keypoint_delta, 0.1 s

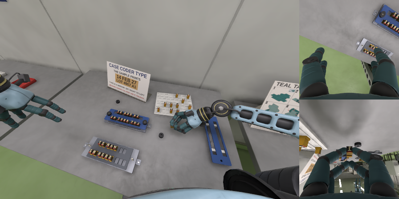R 127 470 251, -73 69 4, -6 0 -100, 8, tips 18 -11 130, 19 13 131, -19 6 128, -19 -6 128. L -390 303 190, 0 100 0, 99 0 17, 112, tips 19 66 131, 19 -66 131, -19 -66 131, -19 66 131. Base. Camera 539, 0 74 67, 100 0 0

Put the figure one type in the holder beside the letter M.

R500497500498500491499500507t500517491i500473485m500481489r500518489 L500500500 B500500500
